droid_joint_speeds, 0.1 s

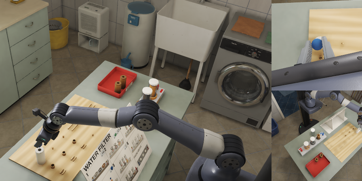R joints -17 75 22 0 54 0, 809 235 150, 46 15 -87, 30 -96 0, 26. Torso joints 592. Base. Camera 155 884 1198, 27 -72 -64, -90 -43 10

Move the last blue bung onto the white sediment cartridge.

[0.00, 0.02, 0.03, 0.00, -0.04, 0.00, 1.00, 0.000, 0.000, 0.000, 0.00]
